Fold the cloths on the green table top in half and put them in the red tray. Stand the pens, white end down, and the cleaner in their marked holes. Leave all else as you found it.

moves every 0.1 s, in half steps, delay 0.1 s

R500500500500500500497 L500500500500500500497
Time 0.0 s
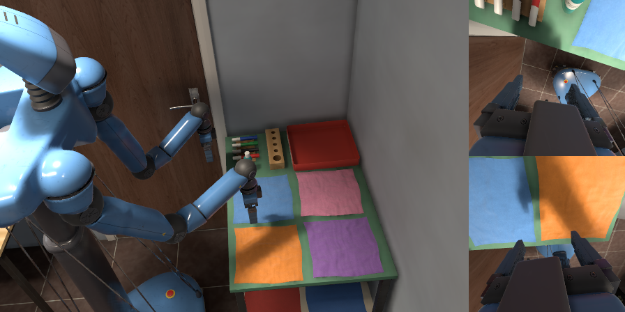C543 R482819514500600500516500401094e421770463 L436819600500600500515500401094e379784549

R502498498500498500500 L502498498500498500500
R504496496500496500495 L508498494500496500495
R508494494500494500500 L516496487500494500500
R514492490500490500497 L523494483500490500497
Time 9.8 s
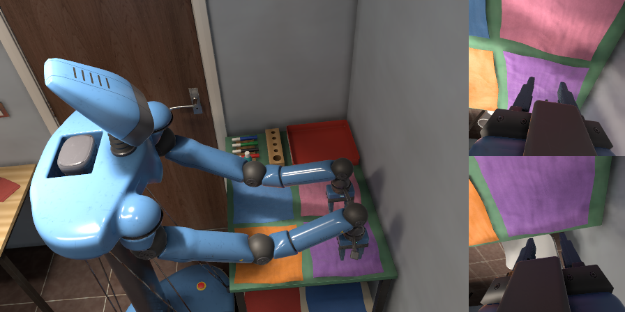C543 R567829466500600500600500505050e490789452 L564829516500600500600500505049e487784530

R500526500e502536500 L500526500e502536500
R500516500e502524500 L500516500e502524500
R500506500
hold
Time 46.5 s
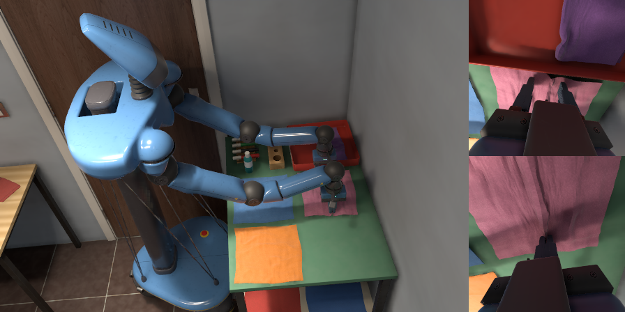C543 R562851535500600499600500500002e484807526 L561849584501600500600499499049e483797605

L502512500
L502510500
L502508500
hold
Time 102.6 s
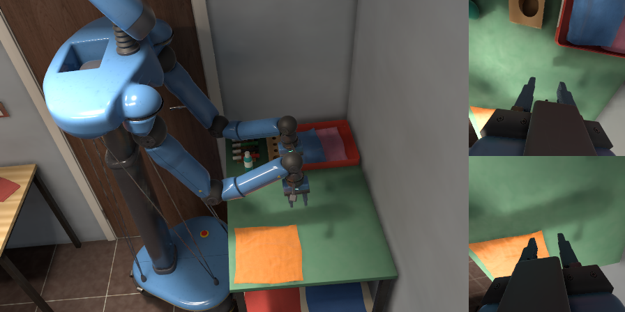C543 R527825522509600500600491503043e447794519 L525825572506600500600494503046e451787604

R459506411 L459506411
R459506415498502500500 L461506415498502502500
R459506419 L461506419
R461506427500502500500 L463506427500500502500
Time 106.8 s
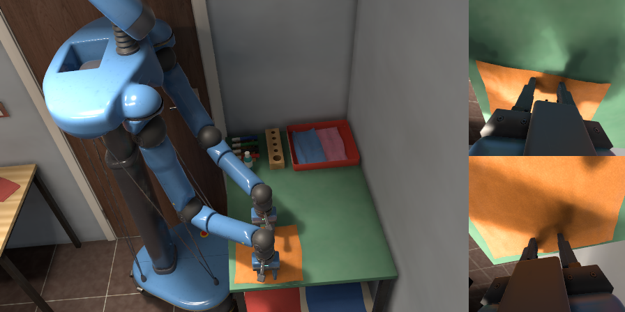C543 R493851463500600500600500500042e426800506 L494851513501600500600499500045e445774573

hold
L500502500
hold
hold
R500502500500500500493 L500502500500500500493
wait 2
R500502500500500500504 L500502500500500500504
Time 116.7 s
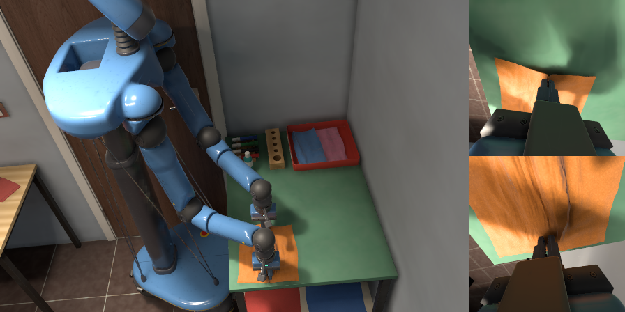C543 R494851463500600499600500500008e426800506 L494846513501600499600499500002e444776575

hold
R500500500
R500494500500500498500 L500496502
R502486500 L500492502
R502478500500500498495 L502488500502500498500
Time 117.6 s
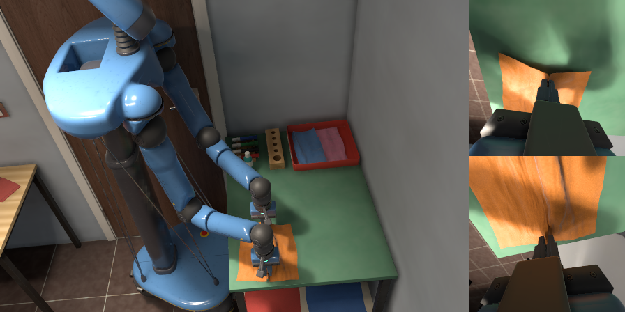C543 R494844463503600499600497500006e426800506 L494842513503600500600497500002e443776575

R502464502502500496500 L502478500500498496500
R504466502500498494500 L504476502500498494500
R506474502 L504480502
R502488500500500498500 L502490500
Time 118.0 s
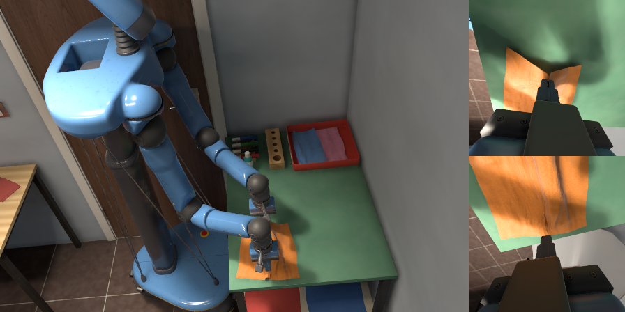C543 R495836463507600500600493501000e427800506 L495837513507600500600493501002e442778576

hold
hold
R500502502500500500517
R498504504500500502533
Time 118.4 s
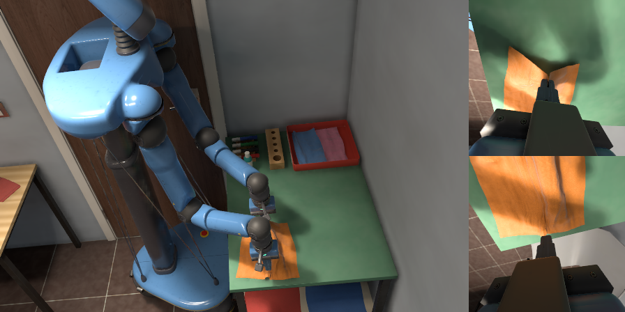C543 R495835463507600500600493501000e427800506 L495836513507600500600493501002e442778576

R498510504500500504500
R498514506500500504540
R496518508500500504540
R496520508500500506537
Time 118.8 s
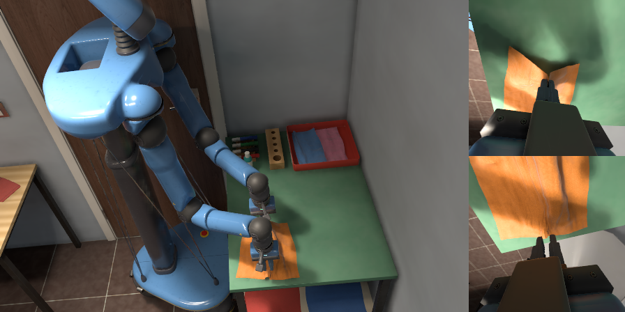C543 R495838464505600500600495500020e427800506 L495836513507600500600493501002e442778576

R496522508500500506500
R498522508500500504500
R498522506
R498518504500500502500
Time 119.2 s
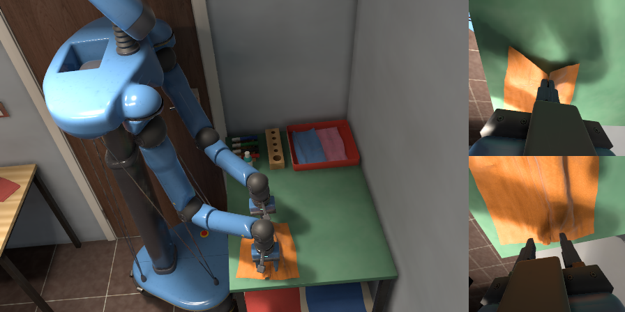C543 R494843466501600500600499501050e427800507 L495836513507600500600493501002e442778576

R498518502
R500518500
R500516500
R498516500
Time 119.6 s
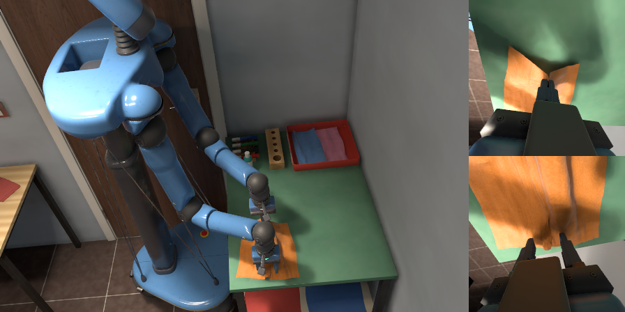C543 R494847466500600500600500501050e426800507 L495836513507600500600493501002e442778576

R498514500
R500512500
R500512500
R500512500
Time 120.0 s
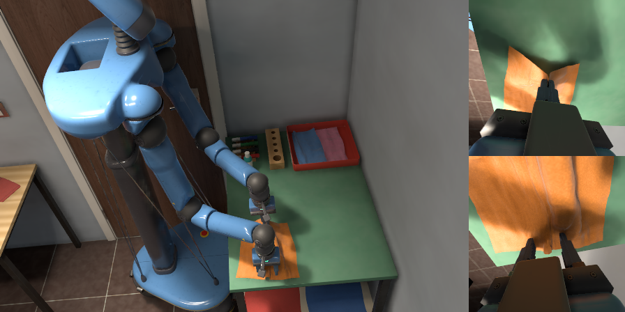C543 R494850466500600500600500501050e426800507 L495836513507600500600493501002e442778576

R500508500
R500506502
hold
hold
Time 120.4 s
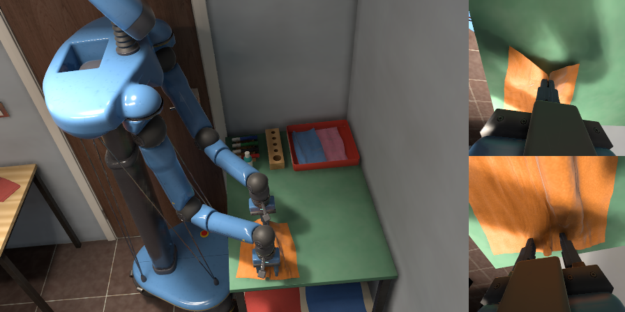C543 R494851466500600500600500500050e426800507 L495836513507600500600493501002e442778576

R500506500500500500493
hold
hold
hold
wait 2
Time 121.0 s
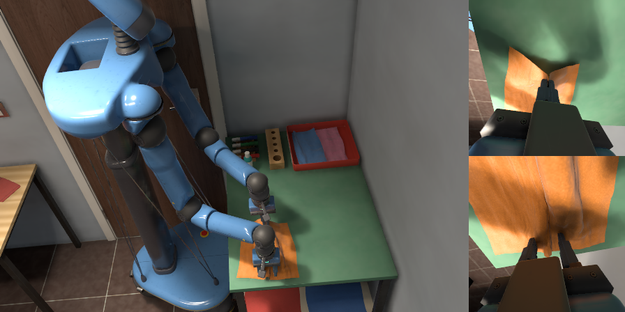C543 R494851466500600499600500500044e426800507 L495836513507600500600493501002e442778576

R500504502502500500493
hold
hold
R500504500500500500493
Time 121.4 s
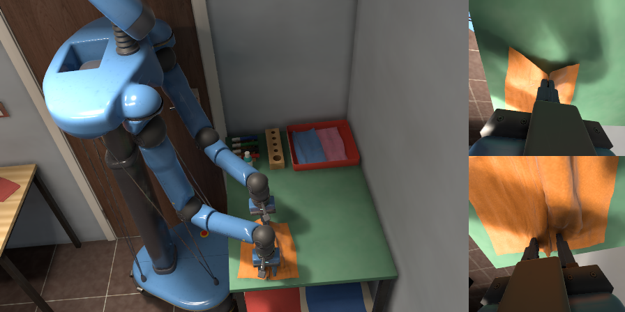C543 R494851466500600500600500500037e426800507 L495836513507600500600493501002e442778576

hold
hold
R500504500500500500494
hold
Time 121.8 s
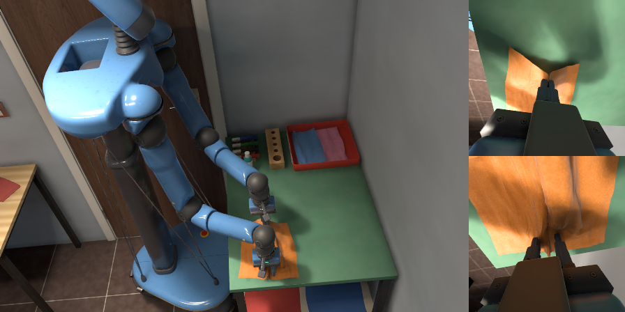C543 R494851466500600500600500500025e426800507 L495836513507600500600493501002e442778576

R500504502502500500493
hold
hold
R500504500500500500493
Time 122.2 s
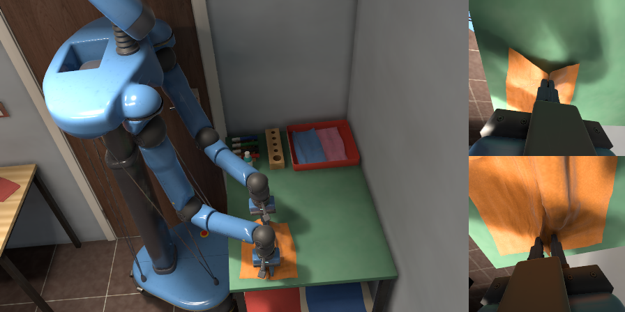C543 R494851466500600500600500500019e426800507 L495836513507600500600493501002e442778576

hold
hold
R500504500500500500496
hold
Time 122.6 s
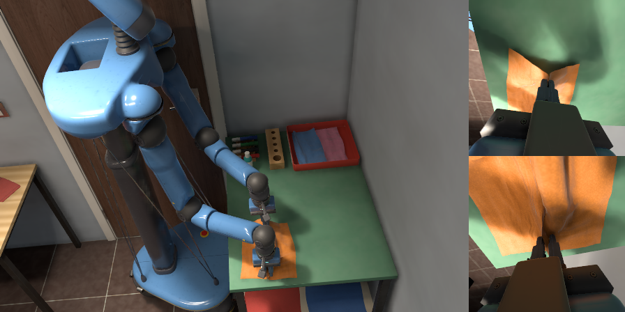C543 R494851466500600500600500500007e426800507 L495836513507600500600493501002e442778576

R500504500500500500495
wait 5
R500500500
R500496500502500498500 L500498500
R502486498 L500496500
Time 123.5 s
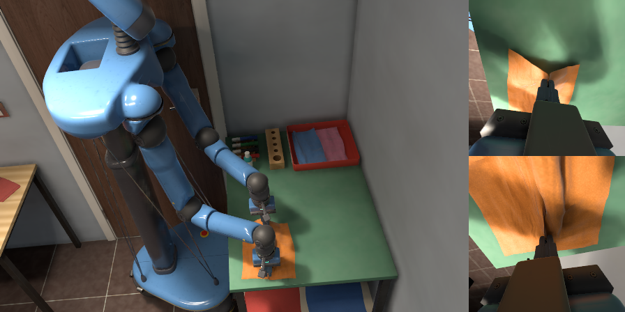C543 R494851466500600500600500500002e426800507 L495836513507600500600493501002e442778576

R502476498500500496500 L500494502
R504470496500500494500 L500494502
R504466496 L500494502502500498500
R504464496500500496500 L502492500
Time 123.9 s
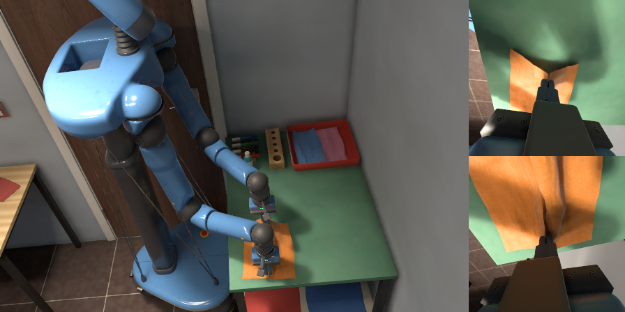C543 R495847466503600500600497500002e425800507 L495835513507600500600493501002e442778576

R504464498500498494500 L502490500
R504466500500498494500 L502490502
R506466500500500494500 L500490502500500498500
R506468500502500494500 L502486502500500496500
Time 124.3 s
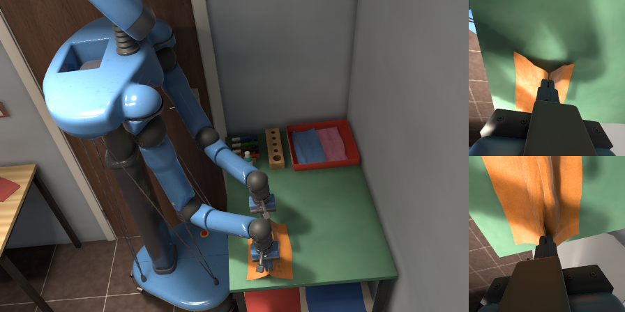C543 R496839465507600500600493501002e426800507 L496833513508600500600492501002e442778576

R508472502502500494500 L504482502502500496500
R512472502500500492500 L510476502502500494500
R514470502500498492500 L514472502500500492500
R516472503500498492500 L514470504500498490500
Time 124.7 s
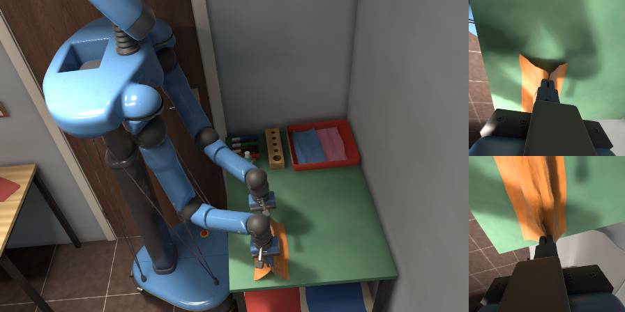C543 R497833465512599501599488501002e427800506 L497829513511599501599489501002e442778576

R518472505500500490500 L516466505500498490500
R520470505502500490500 L518466505502500490500
R522470505502498492500 L520468507502500490500
R522470507500498492500 L522468507500498490500
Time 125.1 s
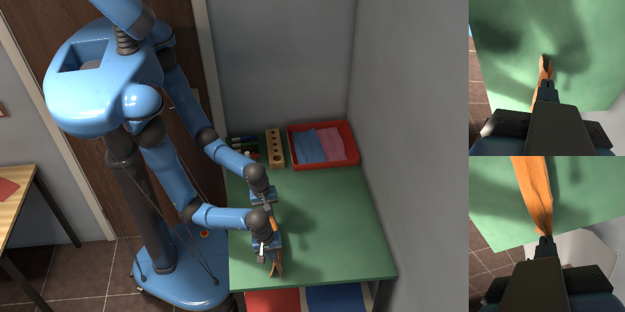C543 R501826466519598501598481501002e428800505 L500822514518598501598482501002e442778576

R524468511500500490500 L524468511500498490500
R529466517500500490500 L527466515502500490500
R531464519500498490500 L529464519502500490500
R533464523502498490500 L533464523500498490500
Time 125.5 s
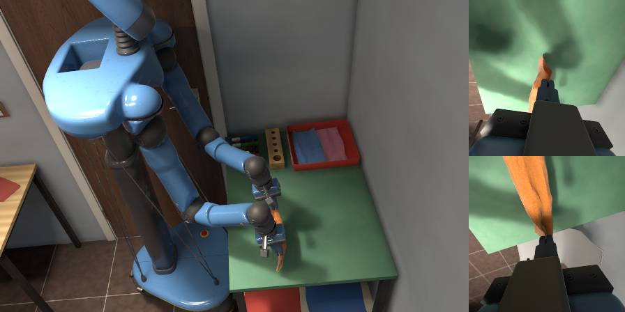C543 R507819469525597501597475502002e431799504 L506815516526597501597474502002e443778577

R535466527502500490500 L535466527500498490500
R537468529500500490500 L535468529502500490500
R537472531500498490500 L535472531502500490500
R537476533500498490500 L535476533500498492500
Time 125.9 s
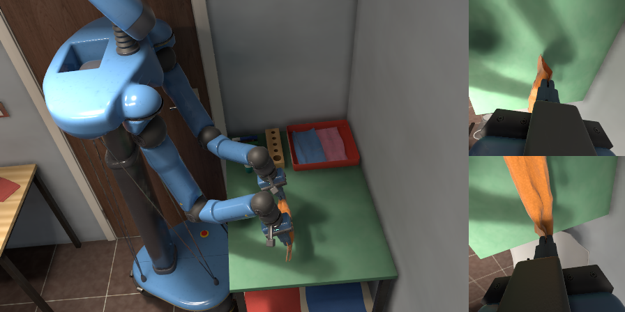C543 R515812474532595501595468503002e435798504 L513808522533595502595467503002e445778578

R537480533500500490500 L535482535500498492500
R535486537502500492500 L533486537500500492500
R533490541502500494500 L533488541500500492500
R534490545500500494500 L534490545502500494500
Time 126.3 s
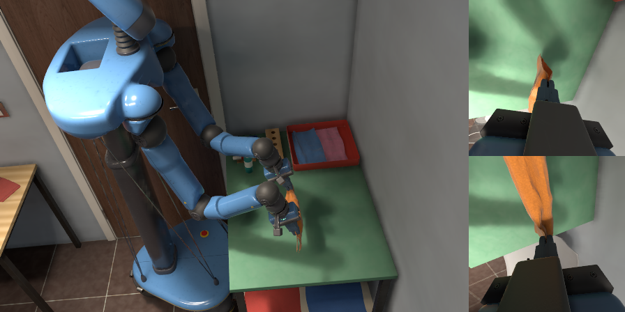C543 R523808482538592502592462503002e438797506 L521803529538592502592462503002e447779582

R536490553500498492500 L534492553502500494500
R534490559 L534492559500500494500
R534492563500500494500 L534492563500498494500
R534492567500500494500 L532492567500498494500
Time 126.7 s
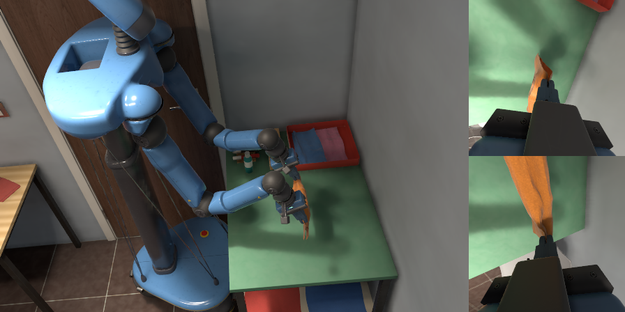C543 R531806493542591502591458504002e441796509 L529801541542591502591458503002e448781587

R534492571502500494500 L533492571500500494500
R533492573502500494500 L533492573502500494500
R533494575500500494500 L533494575502500494500
R531494575500498494500 L533496575500500494500
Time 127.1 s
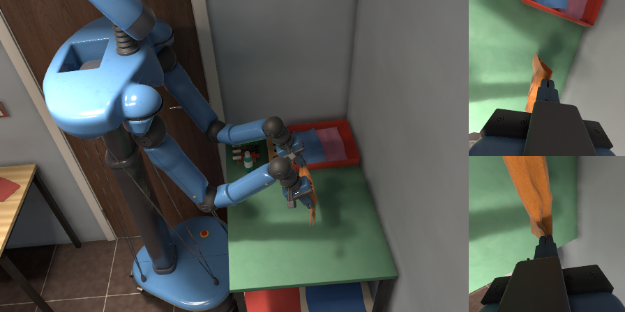C543 R538804508546589502589454503002e444795514 L536800556546589502589454504002e450784594

R531496575500498494500 L531496575500500496500
R531496575 L531496575500498496500
R529496573502500496500 L529496573500498494500
R527496571502500494500 L527496573502500494500
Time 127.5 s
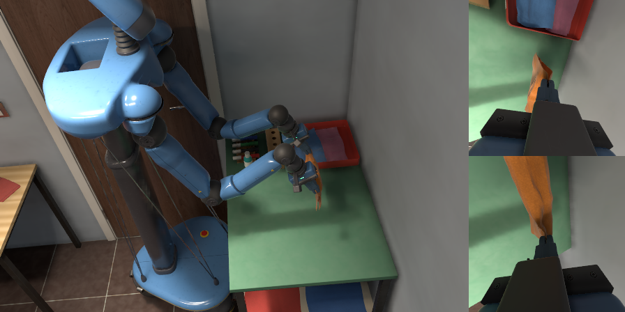C543 R545803525549587502587451504002e448793520 L543799572549587502587451504002e451786602

R526496569500500494500 L527498571502500496500
R525498571500500496500 L524498569500500496500
R525500571500500496500 L523500571500500496500
R523500573500500494500 L523500575502500494500
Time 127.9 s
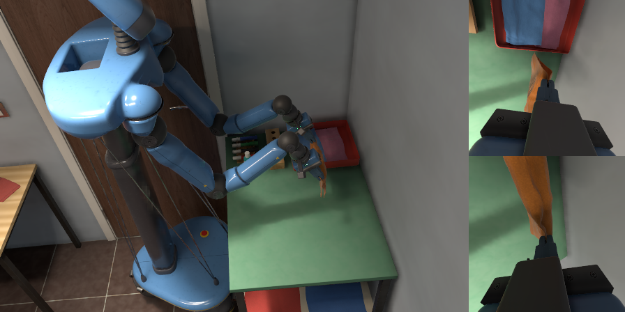C543 R551803540552586502586448504002e452791526 L549799588552586502585448504002e452787609

R523498577502500494500 L525498577
R523500581502500496500 L523500581500500496500
R523502583500500496500 L523500583500500496500
R521502583500500496500 L521502585500500496500
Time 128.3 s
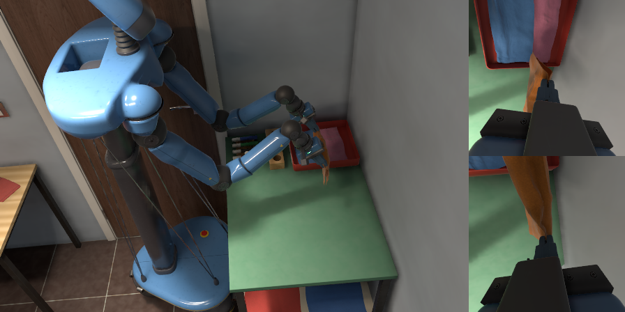C543 R557803557554584502584446503002e456788533 L555799605554584502584446504002e453787616

R521500583502500496500 L521502583500500494500
R519502583502498496500 L519504581
R519502579500498494500 L519502579502498496500
R517502575 L519502575502498496500
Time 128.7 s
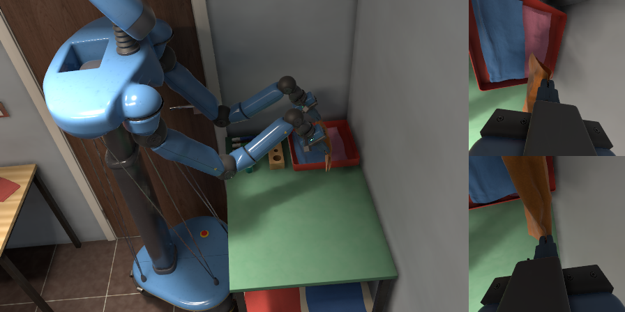C543 R562804576556582503582443504002e460782542 L559800624557582502582443504002e454787624

R517504571500500496500 L519504571500500496500
R516504565 L516504567500500496500
R516504559502500496500 L514504560500500496500
R514504552502500496500 L514504552502500496500
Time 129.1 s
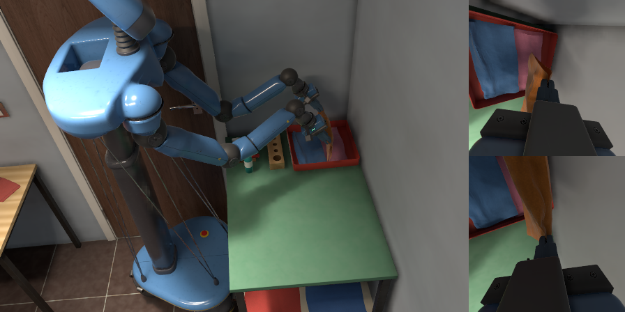C543 R566805592559581502581441504002e464776551 L563801640559581503581441504002e456786631

R512504544500500496500 L514504544502500496500
R511504532500500496500 L513504532500500496500
R511506524 L511506524500500496500
R511510516502500496500 L509510516
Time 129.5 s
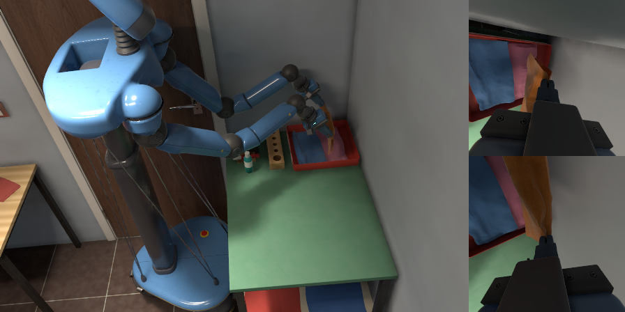C543 R569806602561579502579439504002e467770556 L567802649561579503579439504002e457785635

R508514510 L508514512500500496500
R508520508500500496500 L508520508
R508522508 L506524508500500496500
R506524506500500496500 L506524506
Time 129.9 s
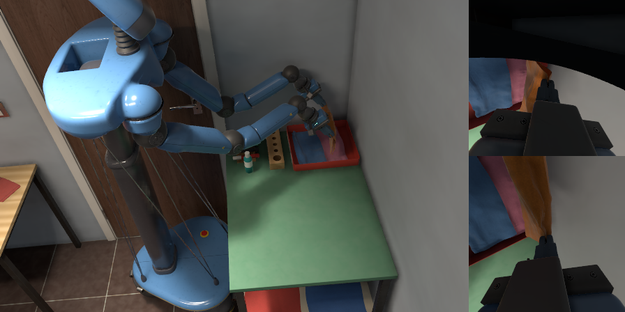C543 R571810604563578503578437503002e468767558 L569805652563578503578437504002e457784636

R504522506 L504522506
R502518504 L504516504502500498500
R502510502 L502512502
hold
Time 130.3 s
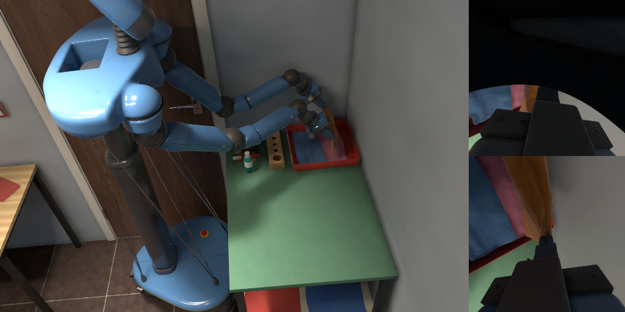C543 R572815606564577503577436503002e469766559 L570810654564577503577436503002e457785636

R500500500
hold
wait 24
R498502500 L498500500
R496504498 L496504500
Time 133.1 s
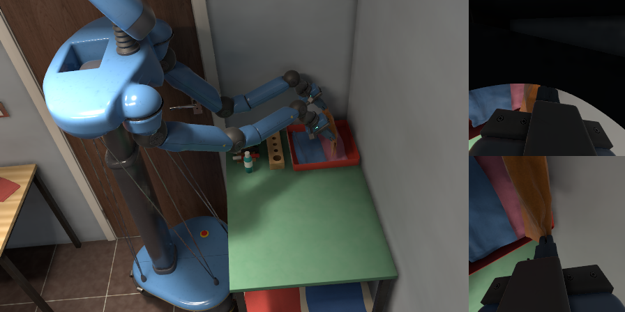C543 R572815606564577503577436503002e469765559 L570811654564577503577436503002e456785636

R494506498 L494506502
R494506498 L492508502
R492510498 L490510502
R492512496 L490510502
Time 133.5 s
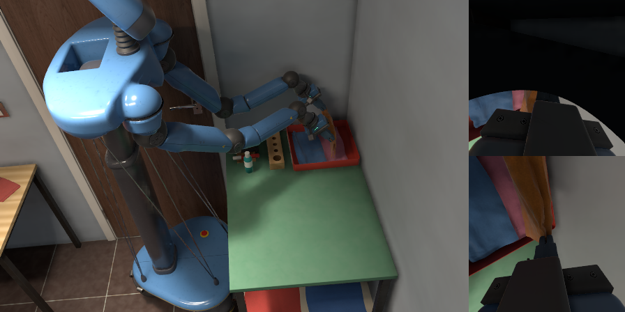C543 R572816606564577503577436503002e468767559 L569812654564577503577436503002e455786636

R490510496 L490510500
R492508498 L490512500
R490510498 L490512500
R490512498 L488510500
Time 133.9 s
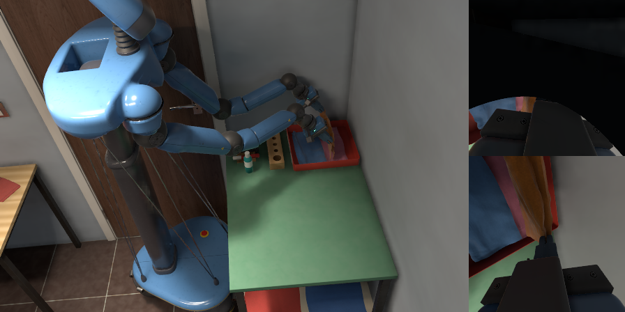C543 R570819605564577503577436503002e466769558 L567815654564577503577436503002e453787636

R490514498500500502500 L488512500500500504500
R490512498500500504500 L488514500
R490512498498500506500 L488514500500500504500
R490512498498500506500 L486514500498500506500
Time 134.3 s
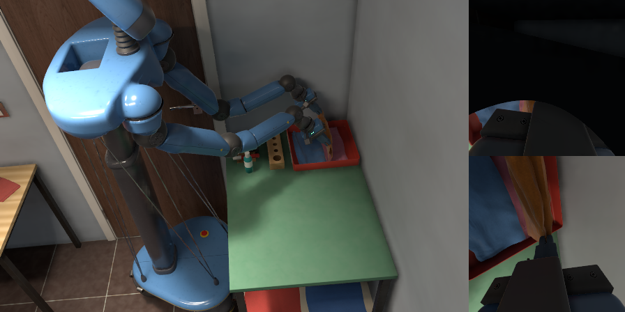C543 R567822605563578503578437503002e465771557 L565818654563578503578437503002e451789636

R488512500500500506500 L486512500498500506500
R486514498500500506500 L484514501500500506500
R486512498500500506500 L484514499500498506500
R486512498500500506500 L484514499500498506500
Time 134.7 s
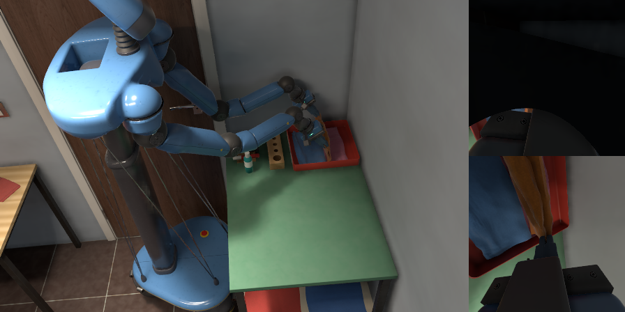C543 R565825605559581503581441504002e465771557 L561821654559581502580441503002e450789636

R486512498498500506500 L484514499500500508500
R486514498498500508500 L484514499500500508500
R486514498500500508500 L486514500500500508500
R486512498500500508500 L484516501500500508500
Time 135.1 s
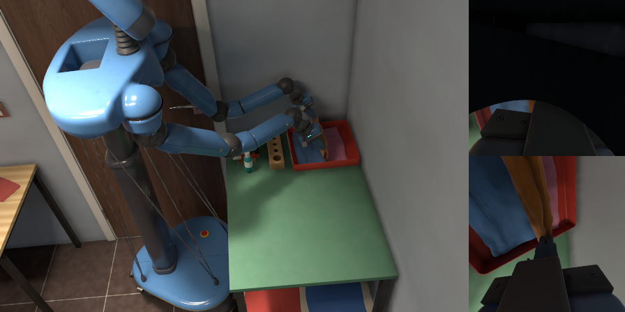C543 R562828605555584502584445504002e465771557 L558824654555584503584445504002e449790635

R486512498498500510500 L482514499500500508500
R484514499498500510500 L482514499498500510500
R484514499500500508500 L484516501498500510500
R484514499500500508500 L482516501500500508500
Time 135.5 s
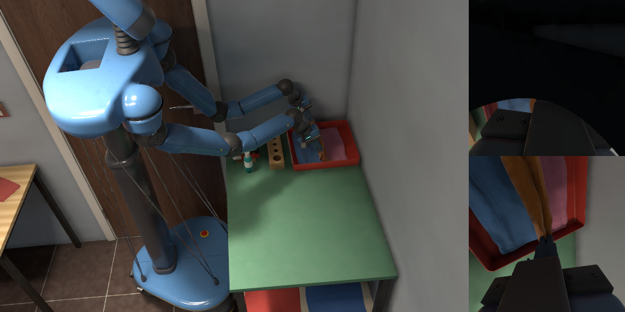C543 R559831605549587502587451504002e465770558 L554828654549587502587451504002e449790635

R484514499500500508500 L480516499500500508500
R482514499498502508500 L480516499500500508500
R480514499498502508500 L480518499500500508500
R482514499500500510500 L480518499500500510500
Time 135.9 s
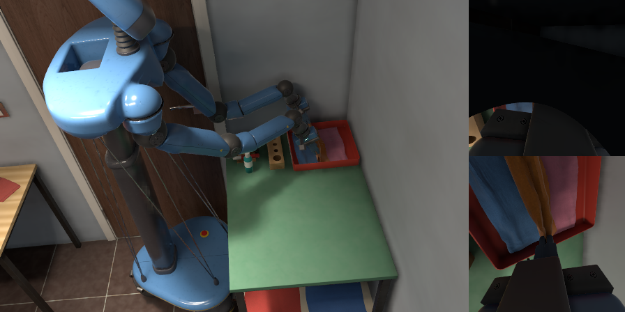C543 R555834604544590502590456504002e465771558 L550832653544590502590456504002e448791635

R482516499500500510500 L482518499500500510500
R484514499498500508500 L482518499500500508500
R484514499498500508500 L482518499498500508500
R484512499500500508500 L482516501498500508500
